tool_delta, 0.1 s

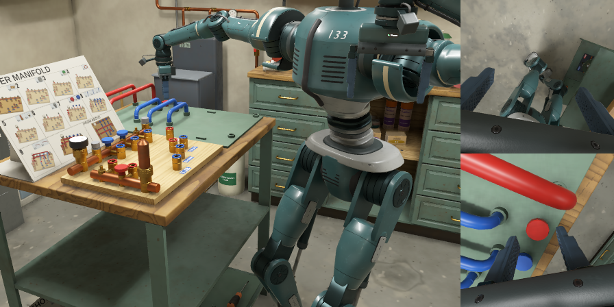R -267 477 1783, 0 100 -1, -22 1 98, 50. L 282 213 794, 0 100 -1, -95 0 32, 110. Base. Camera 1399, 0 39 92, 100 0 0

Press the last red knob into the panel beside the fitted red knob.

R500500503 B500500500
